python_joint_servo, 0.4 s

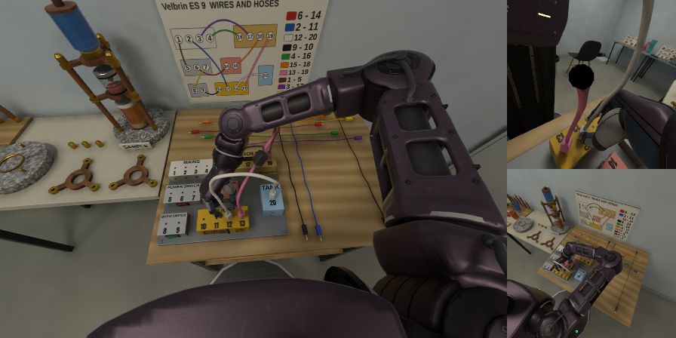R joints 95 21 -110 111 133 -55 -44, 280 45 92, -35 -20 -92, -50 87 0, 10, tips 12 23 104, 13 56 106, 5 36 62, -8 34 55, -18 33 48. Torso joints 584. Base. Head -5 57. Camera 120 -7 512, 54 -4 -84, -8 -100 0
arm.servo_j([1.665, 0.359, -1.914, 1.934, 2.326, -0.961, -0.760])
arm.gripper.move(0.010)
arm.move_thumb(0.012, 0.023, 0.104)
arm.move_index(0.013, 0.056, 0.106)
arm.move_middle(0.005, 0.036, 0.062)
arm.move_ring(-0.008, 0.034, 0.055)
arm.move_little(-0.018, 0.033, 0.048)
torso.move(0.584)
base.move(0.000, 0.000, 0.000)
head.move(-0.084, 0.999)

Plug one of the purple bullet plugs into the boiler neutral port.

arm.servo_j([1.750, 0.358, -1.868, 1.923, 2.330, -0.950, -0.776])
arm.gripper.move(0.015)
arm.move_thumb(0.012, 0.019, 0.104)
arm.move_index(0.012, 0.059, 0.105)
arm.move_little(-0.018, 0.033, 0.049)
head.move(-0.086, 0.999)
